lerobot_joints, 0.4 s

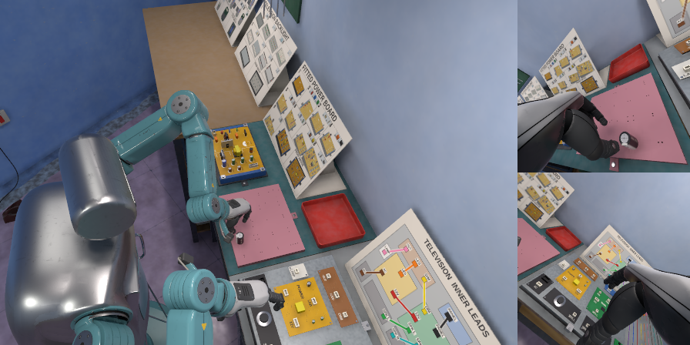R joints 137 65 -73 130 98 -102 65, 403 -253 1120, 0 0 -100, 100 0 0, 96, tips 15 -12 123, 21 106 124, 4 106 125. L joints 131 13 -107 119 82 -96 135, 462 64 941, 3 2 -100, -84 -54 -3, 20, tips 15 -22 125, 15 -71 125, 7 -43 74. Torso joints 195. Base. Camera 318 -536 1916, 20 61 -76, 96 -28 3
{"right_j1.pos": 137.4, "right_j2.pos": 65.1, "right_j3.pos": -73.1, "right_j4.pos": 129.9, "right_j5.pos": 98.2, "right_j6.pos": -101.7, "right_j7.pos": 65.4, "right_grip.pos": 100, "right_thumb_x.pos": 15.0, "right_thumb_y.pos": -12.0, "right_thumb_z.pos": 123.1, "right_index_x.pos": 21.2, "right_index_y.pos": 105.6, "right_index_z.pos": 124.3, "right_middle_x.pos": 4.0, "right_middle_y.pos": 106.3, "right_middle_z.pos": 125.3, "left_j1.pos": 131.0, "left_j2.pos": 12.9, "left_j3.pos": -106.9, "left_j4.pos": 119.1, "left_j5.pos": 81.6, "left_j6.pos": -96.4, "left_j7.pos": 135.0, "left_grip.pos": 21, "left_thumb_x.pos": 15.1, "left_thumb_y.pos": -22.0, "left_thumb_z.pos": 124.7, "left_index_x.pos": 15.0, "left_index_y.pos": -70.7, "left_index_z.pos": 124.9, "left_middle_x.pos": 6.6, "left_middle_y.pos": -43.2, "left_middle_z.pos": 74.0, "t1.pos": 194.7, "forward.pos": 0.0, "left.pos": 0.0, "turn_left.pos": 0.0}

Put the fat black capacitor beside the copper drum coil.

{"right_j1.pos": 137.4, "right_j2.pos": 65.2, "right_j3.pos": -73.1, "right_j4.pos": 129.9, "right_j5.pos": 98.2, "right_j6.pos": -101.6, "right_j7.pos": 65.3, "right_grip.pos": 100, "right_thumb_x.pos": 15.0, "right_thumb_y.pos": -12.0, "right_thumb_z.pos": 123.1, "right_index_x.pos": 21.2, "right_index_y.pos": 105.6, "right_index_z.pos": 124.3, "right_middle_x.pos": 4.0, "right_middle_y.pos": 106.3, "right_middle_z.pos": 125.3, "left_j1.pos": 130.7, "left_j2.pos": 11.7, "left_j3.pos": -106.2, "left_j4.pos": 118.5, "left_j5.pos": 80.9, "left_j6.pos": -95.7, "left_j7.pos": 133.9, "left_grip.pos": 20, "left_thumb_x.pos": 15.3, "left_thumb_y.pos": -22.8, "left_thumb_z.pos": 123.9, "left_index_x.pos": 14.9, "left_index_y.pos": -70.8, "left_index_z.pos": 124.9, "left_middle_x.pos": 6.6, "left_middle_y.pos": -43.2, "left_middle_z.pos": 74.2, "t1.pos": 194.6, "forward.pos": -0.1, "left.pos": 0.1, "turn_left.pos": 0.0}
